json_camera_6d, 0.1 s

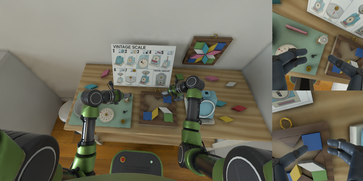R 234 52 867, 0 43 90, 99 15 -6, 45, tips 0 -31 130, 12 30 131, -12 30 131. L -93 50 762, 13 17 98, 96 -25 -8, 48, tips 0 33 130, 12 -32 131, -12 -32 131. Base. Camera 1621, 0 -51 -86
{"right": {"position": [0.234, 0.052, 0.867], "rotation": [0.159, -0.892, 0.424, 0.987, 0.145, -0.065], "gripper": 0.045, "thumb": [0.000, -0.031, 0.130], "index": [0.012, 0.030, 0.131], "middle": [-0.012, 0.030, 0.131]}, "left": {"position": [-0.093, 0.050, 0.762], "rotation": [-0.235, -0.953, 0.192, 0.964, -0.254, -0.084], "gripper": 0.048, "thumb": [0.000, 0.033, 0.130], "index": [0.012, -0.032, 0.131], "middle": [-0.012, -0.032, 0.131]}, "base": [0.000, 0.000, 0.000]}

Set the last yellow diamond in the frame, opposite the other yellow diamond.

{"right": {"position": [0.256, 0.044, 0.824], "rotation": [0.355, -0.912, 0.203, 0.933, 0.333, -0.135], "gripper": 0.038, "thumb": [0.000, -0.028, 0.129], "index": [0.012, 0.028, 0.131], "middle": [-0.012, 0.027, 0.131]}, "left": {"position": [-0.093, 0.050, 0.762], "rotation": [-0.235, -0.953, 0.192, 0.964, -0.254, -0.083], "gripper": 0.048, "thumb": [0.000, 0.033, 0.130], "index": [0.012, -0.032, 0.131], "middle": [-0.012, -0.032, 0.131]}, "base": [0.000, 0.000, 0.000]}
